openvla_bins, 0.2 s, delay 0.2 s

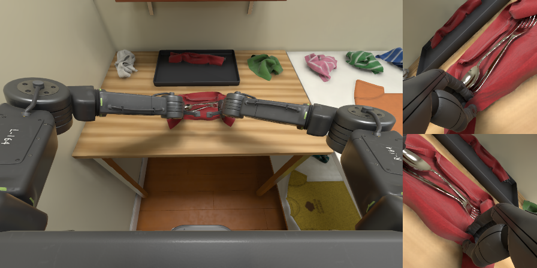R 85 -74 731, 0 53 85, -6 -85 53, 0, tips 13 40 99, 18 50 104, 4 49 103, -11 49 103, -23 50 92. L -83 -69 728, 0 54 84, 5 84 -54, 0, tips 14 -42 99, 18 -51 104, 3 -50 103, -10 -49 102, -24 -50 92. Base. Head 0 57. Camera 1437, 0 -54 -84

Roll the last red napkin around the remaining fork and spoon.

129 129 127 128 128 128 0 128 129 128 128 127 128 128 127 128 128 127 128 128 128 128 128 128 127 128 128 128 0 128 128 128 128 128 128 128 128 128 128 128 128 128 128 128 128 128 128 128 128
